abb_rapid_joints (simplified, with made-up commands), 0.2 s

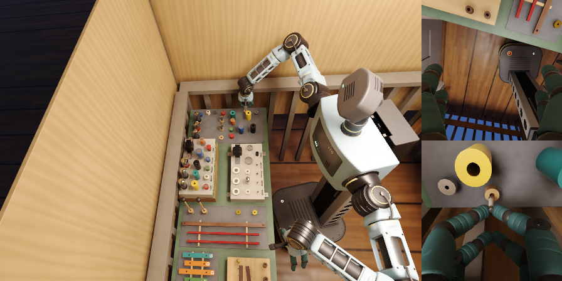R joints 40 102 -78 107 -105 57 -152, 285 -559 892, -5 -20 -98, 97 -24 0, 0, tips 19 -9 131, 19 8 131, -19 6 130, -19 -5 130. L joints 103 85 -88 133 -79 100 -41, 340 299 1120, 0 0 -100, 0 -100 0, 112, tips 19 66 131, 19 -66 131, -19 -66 131, -19 66 131. Torso joints 781. Base. Camera 537 432 2176, 0 -53 -85, -97 19 -12
T_ROB_R: MoveAbsJ [40.4,102.4,-78.2,106.7,-104.7,56.6,-152.0], v10, fine, tool0;
T_ROB_R: g_MoveTo 0.3;
T_ROB_R: Set_thumb [18.6,-8.7,130.8];
T_ROB_R: Set_index [18.6,7.8,131.5];
T_ROB_R: Set_middle [-18.6,5.8,130.1];
T_ROB_R: Set_ring [-18.6,-5.5,130.1];
T_ROB_L: MoveAbsJ [103.0,84.7,-87.9,132.7,-78.9,100.2,-41.0], v10, fine, tool0;
T_ROB_L: g_MoveTo 111.7;
T_ROB_L: Set_thumb [18.6,66.1,131.0];
T_ROB_L: Set_index [18.6,-66.1,131.0];
T_ROB_L: Set_middle [-18.6,-66.1,131.0];
T_ROB_L: Set_ring [-18.6,66.1,131.0];
Set_torso [780.6];
Set_base [0.0,0.0,0.0];

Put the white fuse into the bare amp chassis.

T_ROB_R: MoveAbsJ [42.5,106.8,-73.6,115.7,-103.2,64.0,-146.3], v200, fine, tool0;
T_ROB_R: g_MoveTo 0.0;
T_ROB_R: Set_thumb [18.6,-0.2,127.3];
T_ROB_R: Set_index [18.6,-6.6,124.8];
T_ROB_R: Set_middle [-18.6,-4.5,124.7];
T_ROB_R: Set_ring [-18.6,5.1,124.6];
T_ROB_L: MoveAbsJ [102.9,84.7,-87.9,132.7,-78.9,100.2,-41.1], v10, fine, tool0;
